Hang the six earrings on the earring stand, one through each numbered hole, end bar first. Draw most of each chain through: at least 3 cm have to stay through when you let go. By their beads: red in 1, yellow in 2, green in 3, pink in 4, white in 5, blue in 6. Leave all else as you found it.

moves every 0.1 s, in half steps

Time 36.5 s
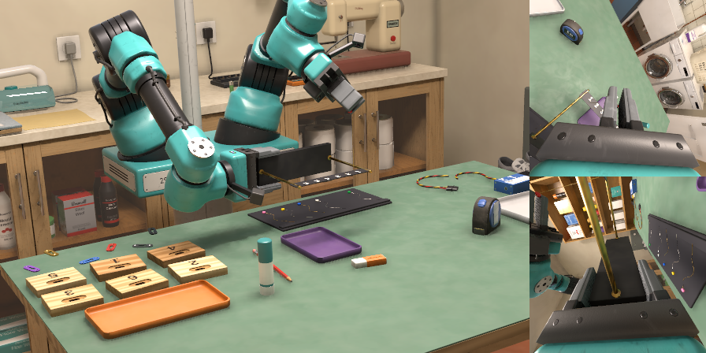C516 R500620680585501552499600500060 L541589668560556443469450419007

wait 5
L502500498
L506502499
hold
L502502500
L500502500
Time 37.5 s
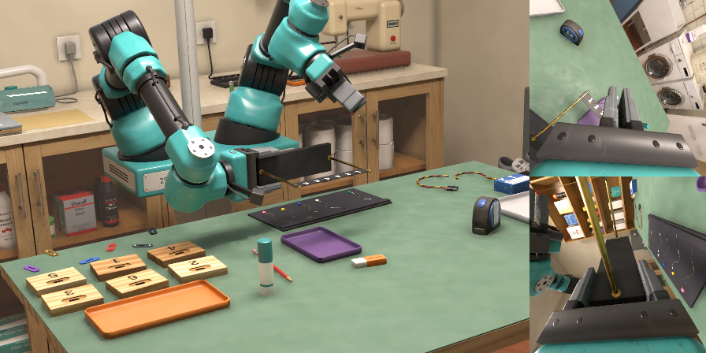C516 R500620680585501552499600500060 L541589668560556443469450419007

L500504500
hold
L498502500
hold
hold
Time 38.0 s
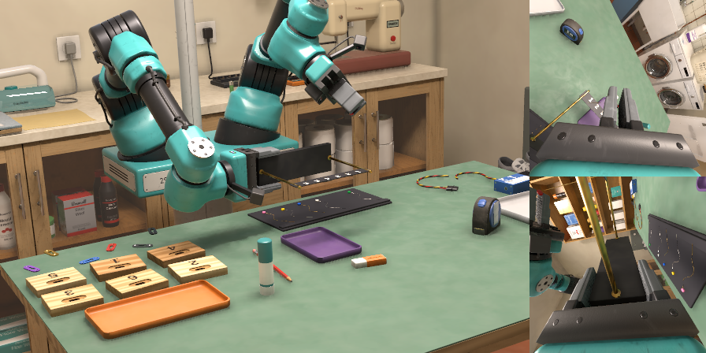C516 R500620680585501552499600500060 L541590668560556443469450419007

hold
hold
hold
L502500500
L502502500
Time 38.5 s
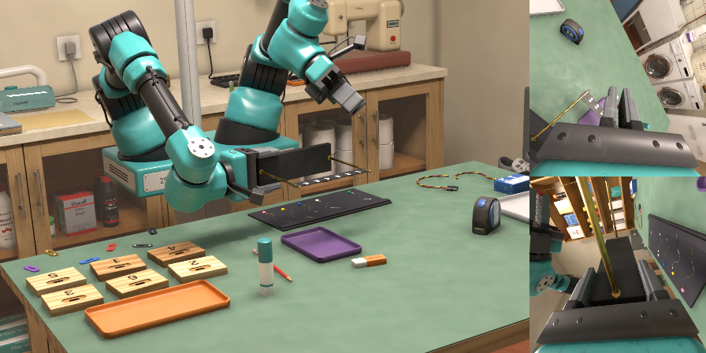C516 R500620680585501552499600500060 L541590668560556443469450419007

hold
L500502500
L500502500
hold
L500506500
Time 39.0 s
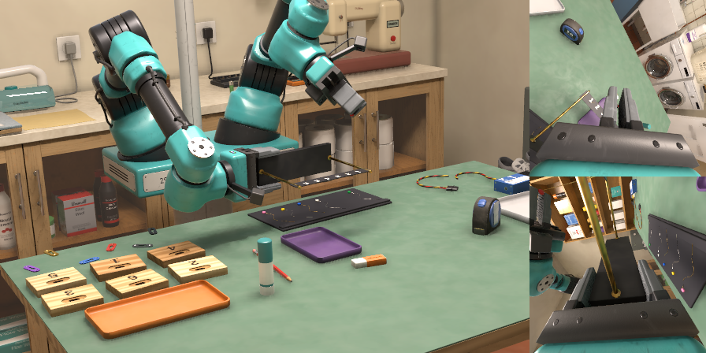C516 R500620680585501552499600500060 L541590668560556443469450419007

L500510500
L500514500
L500516500
L500524500
L500530500
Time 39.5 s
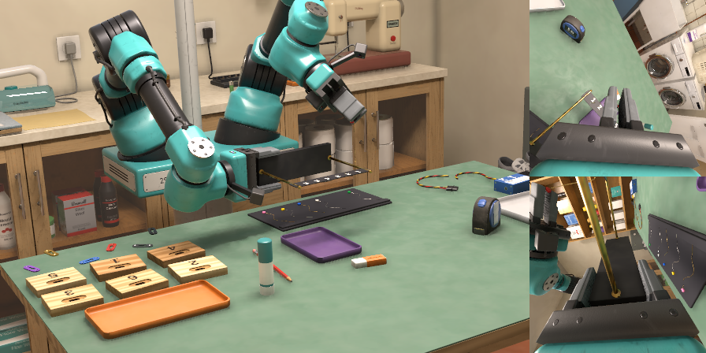C516 R500620680585501552499600500060 L541594668560556442469450419007

L500534500
L500536500
L500532500
L500526500
L500516502
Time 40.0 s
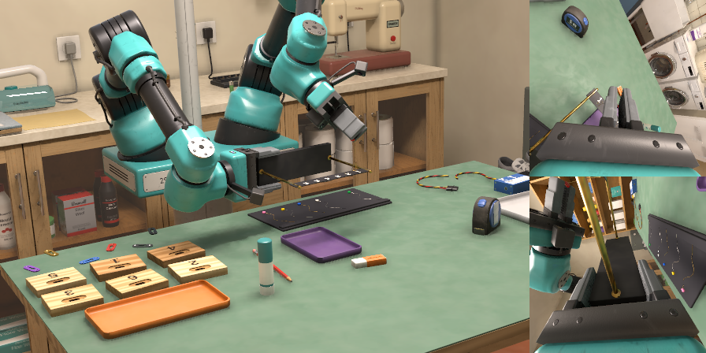C516 R500620680585501552499600500060 L541603668560556442469450419007

hold
L500498500
hold
hold
hold
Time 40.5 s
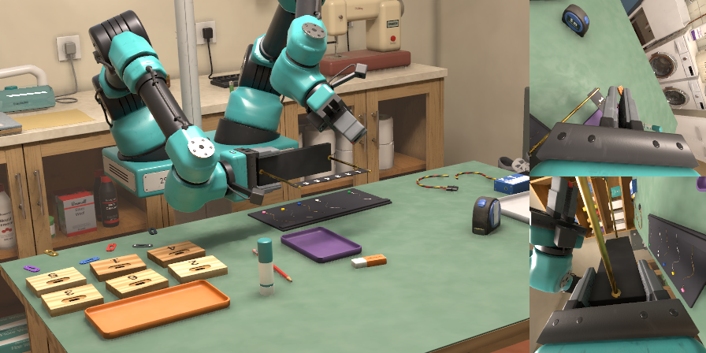C516 R500620680585501552499600500060 L541604668560556443469450419007

hold
hold
hold
hold
hold
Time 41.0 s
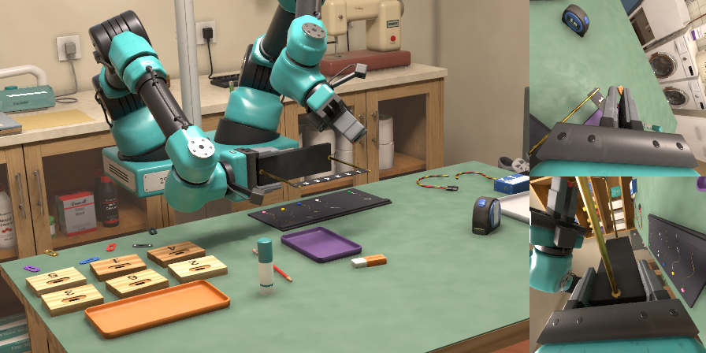C516 R500620680585501552499600500060 L541604668560556443469450419007

hold
hold
hold
hold
hold
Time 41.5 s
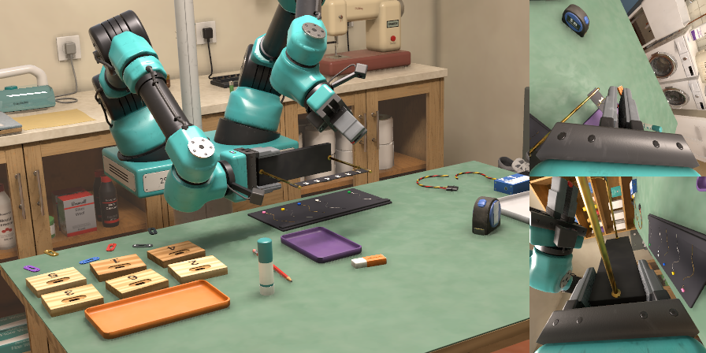C516 R500620680585501552499600500060 L541604668560556443469450419007

hold
hold
hold
hold
L500494500
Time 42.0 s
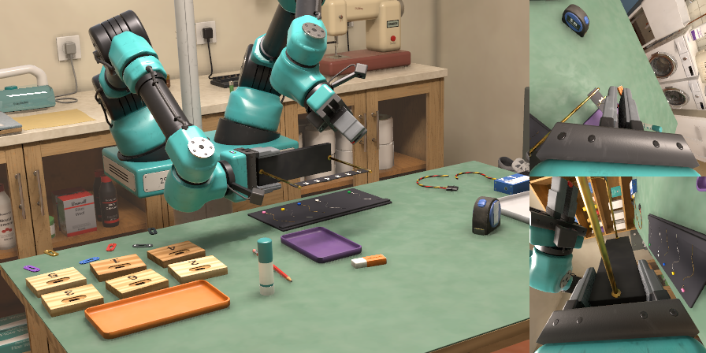C516 R500620680585501552499600500060 L541604668560556443469450419007

L498484500
L498476500
L498470500
L498466500
L498464500
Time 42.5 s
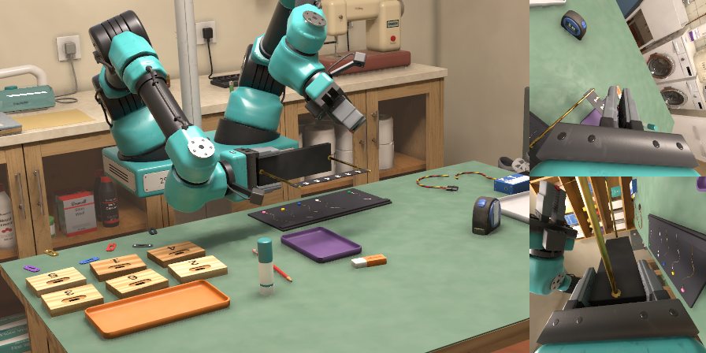C516 R500620680585501552499600500060 L541597668560556443469450419007

L498470500
L498478500
L498482500
L500486500
L500488500
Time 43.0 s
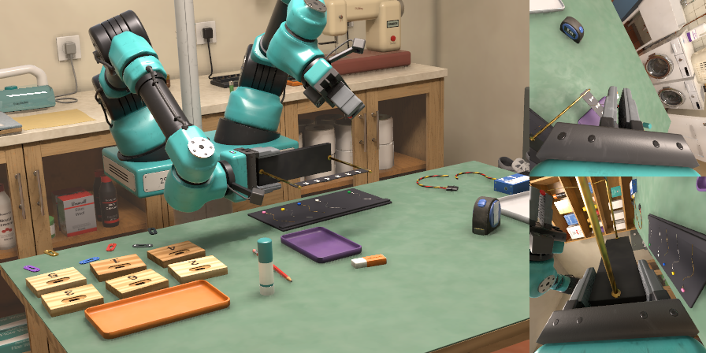C516 R500620680585501552499600500060 L541591668560556443469450419007

L500490500
L500492500
L500494500
L500494500
hold
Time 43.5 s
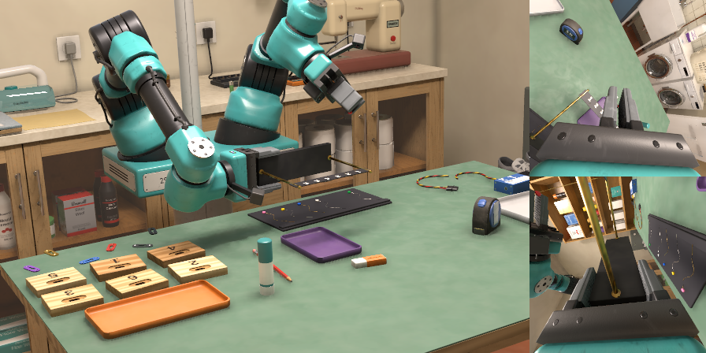C516 R500620680585501552499600500060 L541589668560556442469450419007

hold
L500500500
hold
hold
hold
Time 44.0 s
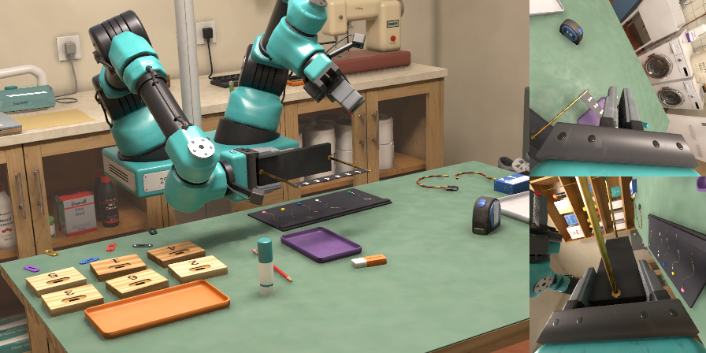C516 R500620680585501552499600500060 L541589668560556443469450419007

hold
hold
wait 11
L504500500
L506500503
L506502503
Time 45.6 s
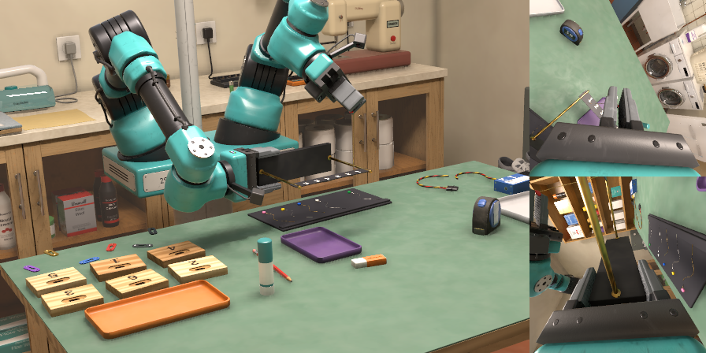C516 R500620680585501552499600500060 L541589668560556443469450419007

hold
hold
L498502500
L498504500
hold
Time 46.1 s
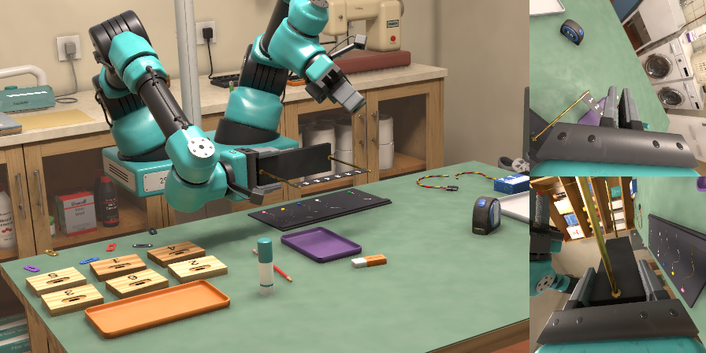C516 R500620680585501552499600500060 L541589668560556443469450419007

L500502500
hold
hold
hold
hold
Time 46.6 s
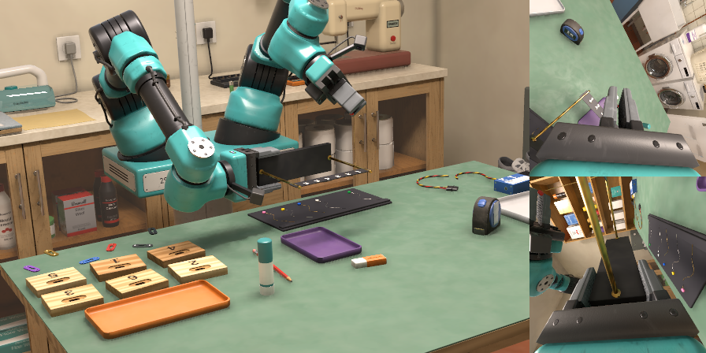C516 R500620680585501552499600500060 L541590668560556443469450419007

L500506500
L500512498
L500516498
L500518500
L500524500
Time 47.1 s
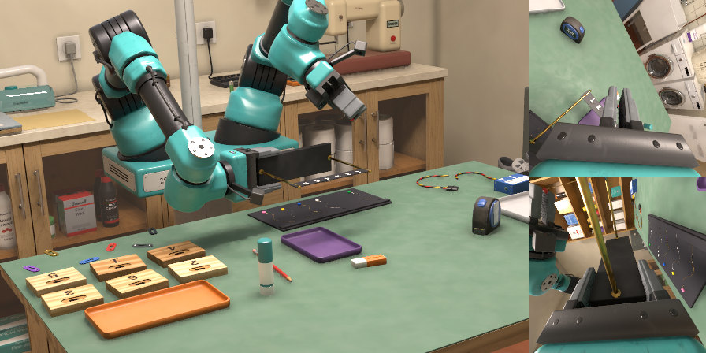C516 R500620680585501552499600500060 L541593668560556442469450419007

L500530500
L500534500
L500536500
L500532500
L500526500
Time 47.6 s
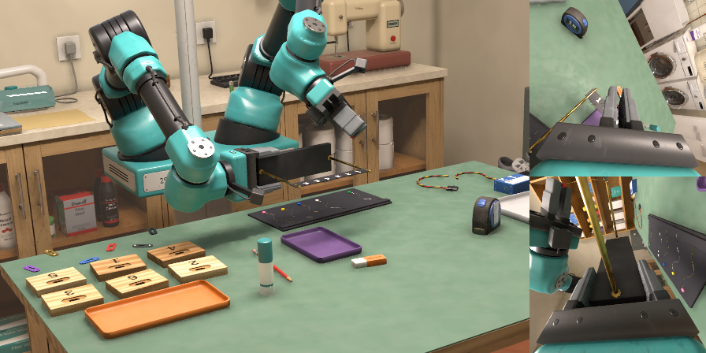C516 R500620680585501552499600500060 L541602668560556442469450419007

L500514502
hold
hold
hold
hold
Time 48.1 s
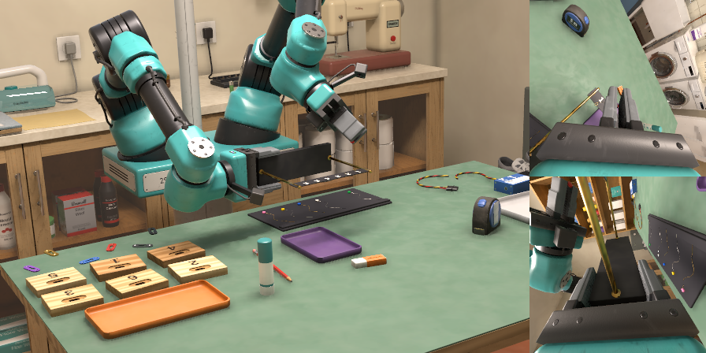C516 R500620680585501552499600500060 L541604668560556443469450419007

hold
hold
hold
hold
hold
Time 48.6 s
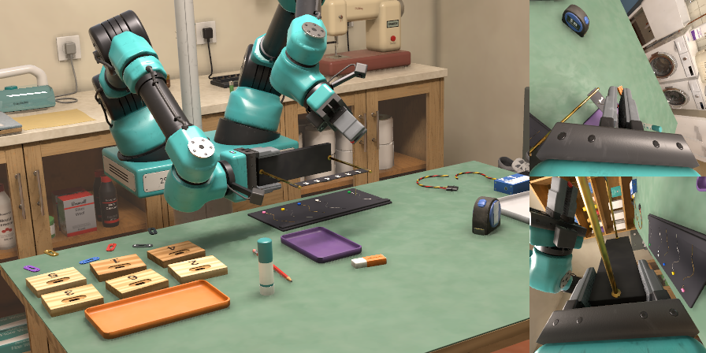C516 R500620680585501552499600500060 L541604668560556443469450419007

hold
hold
hold
hold
hold
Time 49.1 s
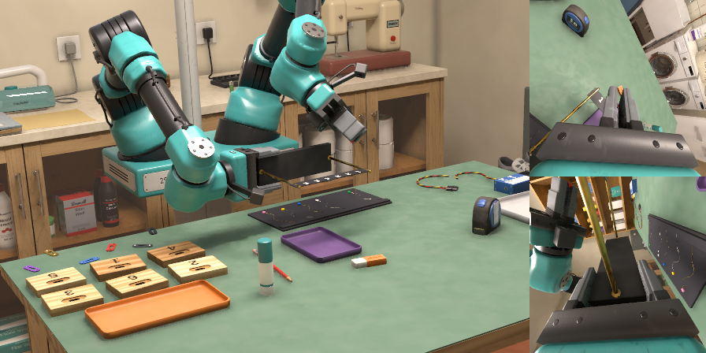C516 R500620680585501552499600500060 L541604668560556443469450419007

hold
L500504498502502498500
L500508498506506497500
L500512498511510495500
L498514498513514493500
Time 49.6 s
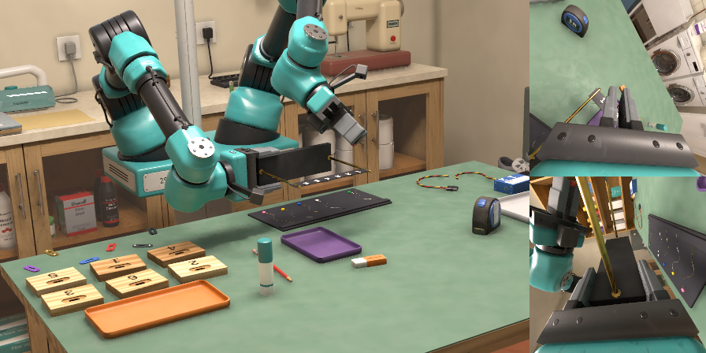C516 R500620680585501552499600500060 L542605668559557443465454418007

L498518496517518492500
L498520496519520490500
L498524496521522490500
L498524498521522490500
L500524498519520490500
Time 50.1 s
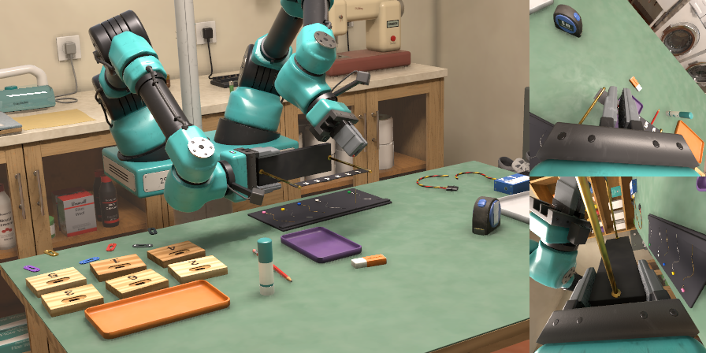C516 R500620680585501552499600500060 L541611667553563443446474420007

L498522496517518492500
L498520496515514494500
L498516498511510495508
L498512500506506497500
L500508500504504498500
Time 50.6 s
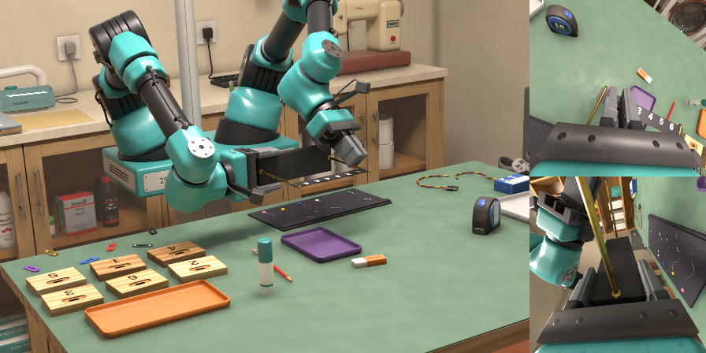C516 R500620680585501552499600500060 L541616666550567445435486425007

hold
hold
hold
hold
hold
hold
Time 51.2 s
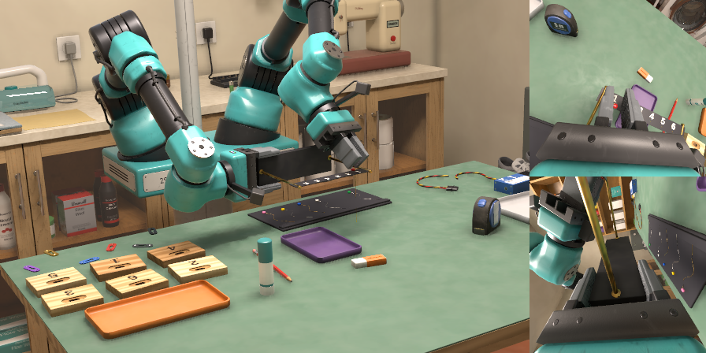C516 R500620680585501552499600500060 L541616666550567445435487425015

hold
hold
L498492504
L491482509
L482474518
L472470529500502498515
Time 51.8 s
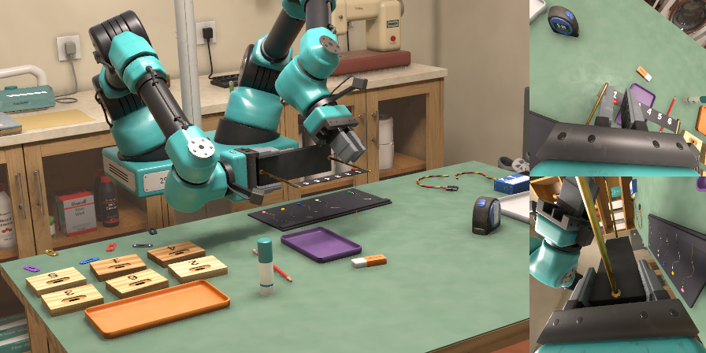C516 R500620680585501552499600500060 L539613668550567445435487425015

L461468544
L452466553502502496500
L440468561504504496500
L436474567504504496500
L433474571502504496500
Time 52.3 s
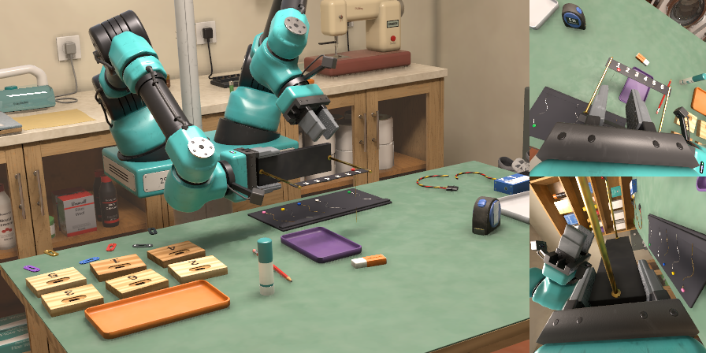C516 R500620680585501552499600500060 L525604683550566444432491427030

L433478571504504496500
L442494562504502496500
L449512554504502496500
L461536542502502496500
L468554531502502496500
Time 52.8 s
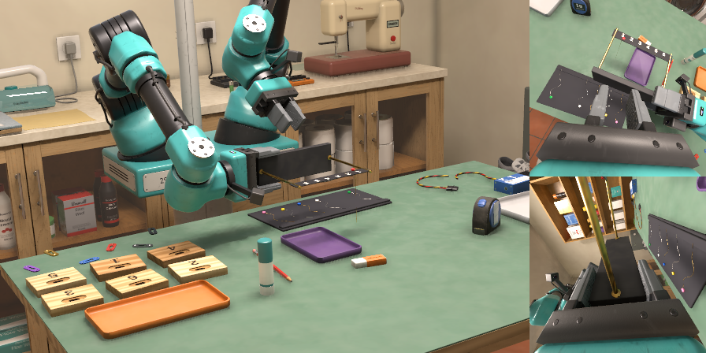C516 R500620680585501552499600500060 L510605699551566444429495429030

L480578520502502496500
L486592514502504498500
L491598509502504498500
L491596509502502496500
L489586509
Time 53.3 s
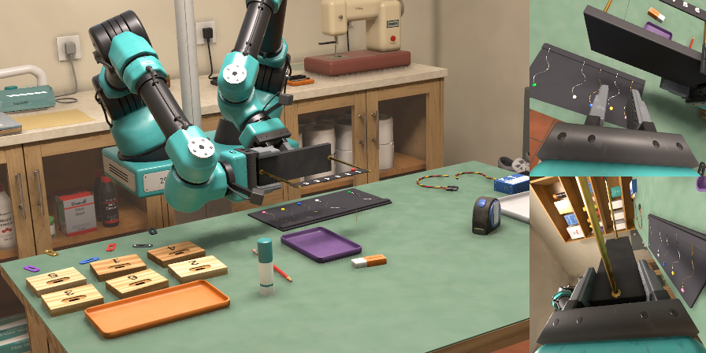C516 R500620680585501552499600500060 L506630703551566444427498431030

L491572507502502498500
L495550505
L496536504
L498518502
hold
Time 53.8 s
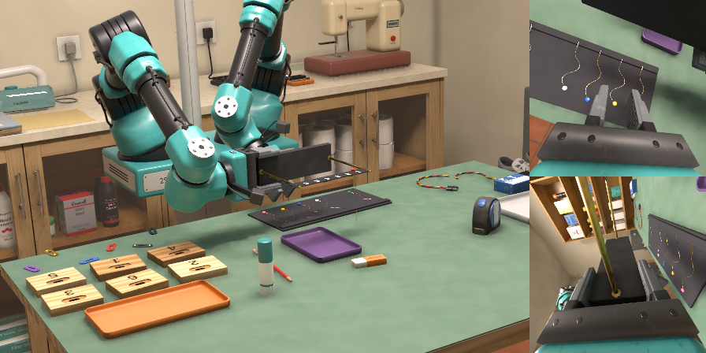C516 R500620680585501552499600500060 L504643704551566445427500432030

L500500502
hold
hold
hold
hold
L502508496500500500488
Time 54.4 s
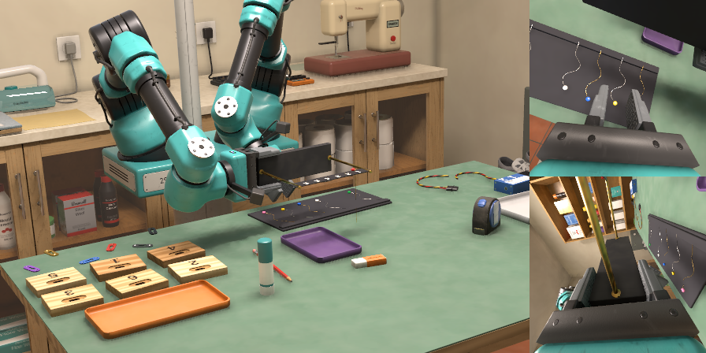C516 R500620680585501552499600500060 L504643704551566445427500432030

L503518494
L503522494
L502520496
L502514498
L500510500
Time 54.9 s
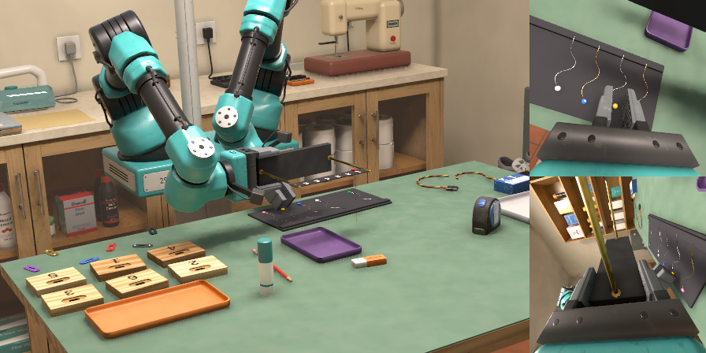C516 R500620680585501552499600500060 L505648703551566445427500432018

L500508500
L500506500
hold
L500502500500500500489
hold
hold
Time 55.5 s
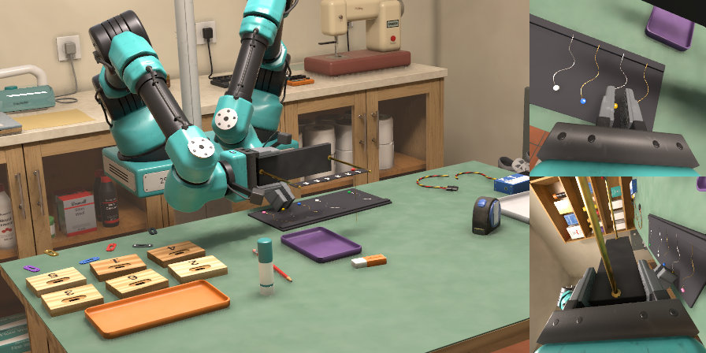C516 R500620680585501552499600500060 L505648703551566445427500432009

hold
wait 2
L500500500
L500494500
L500482500
L502472500498498502500
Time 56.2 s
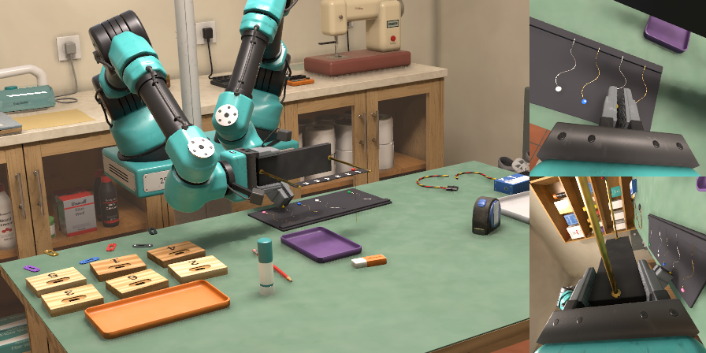C516 R500620680585501552499600500060 L505646703551566445427499432008

L502456498496496504500
L504440496494494503500
L505424495491490505500
L507412493489488507500
L509402493489488509500
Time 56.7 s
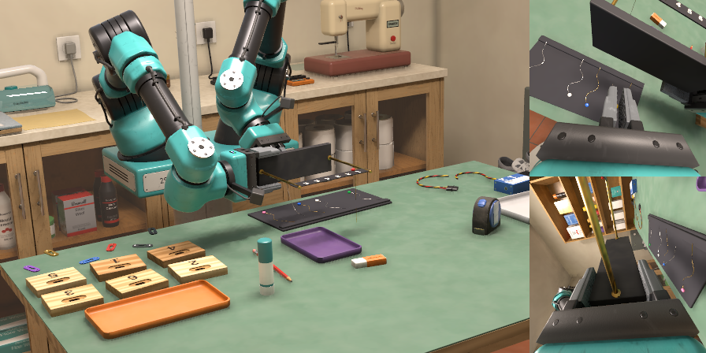C516 R500620680585501552499600500060 L506626702553564444433490426008

L509396493487488509500
L509392491485486508500
L511394491487486509500
L513394489487486509500
L514398486485486510500
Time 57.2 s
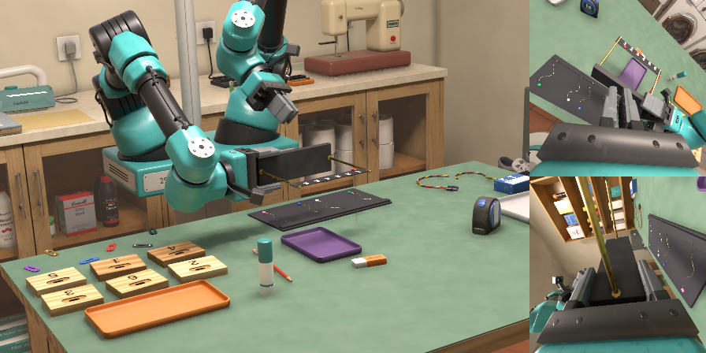C516 R500620680585501552499600500060 L509597699555561443445475421008

L516408480485486510500
L523416473485484508500
L531432461487486509500
L538450452487488509500
L545470443487488507500
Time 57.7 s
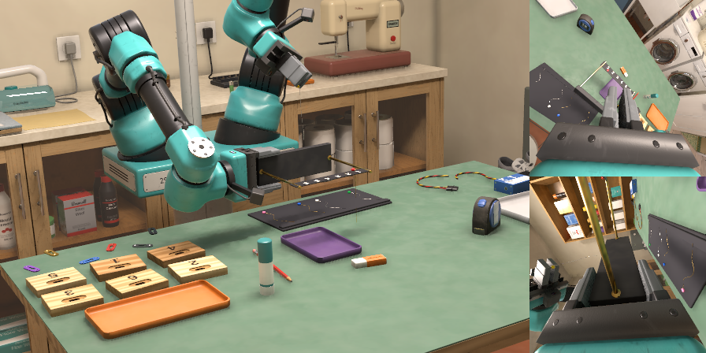C516 R500620680585501552499600500060 L518578689557558442458460418008

L548488435489488507500
L550508433489490507500
L550520433491492505500
L543528441494494503500
L539534446494496501500
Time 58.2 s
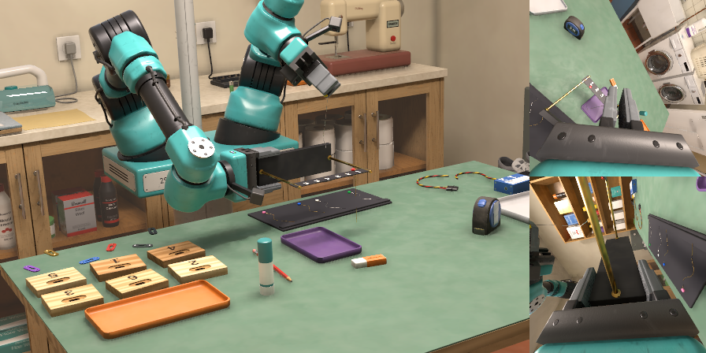C516 R500620680585501552499600500060 L531582672559557443468452418008

L531534457496498502500
L522530468496498502500
L514524480
L508516487
L503510494
